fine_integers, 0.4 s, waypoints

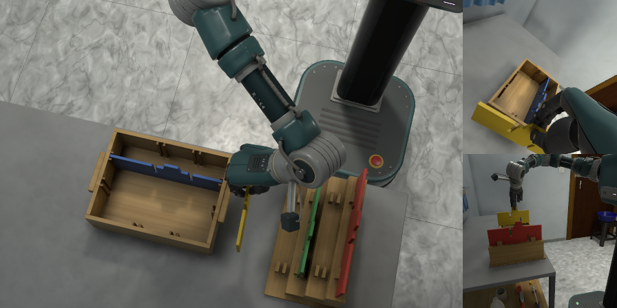R 548 -215 227, 1 1 -100, 5 -100 -1, 1, tips 15 38 124, 25 54 126, 6 55 126, -10 41 57, -22 41 52. Base. Camera 853 -152 1319, -31 -10 -94, -29 96 0
54756,-21546,22738,-31317,-749,-151,125,1498,3841,12429,2467,5414,12591,647,5518,12577,-960,4095,5740,-2156,4118,5229,0,0,0

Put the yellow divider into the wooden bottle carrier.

54388,-32511,22899,-31409,-752,-41,0,1689,5140,12005,2167,4714,12291,580,4803,12246,-1056,4335,5553,-2147,4182,5089,-3,-11,4
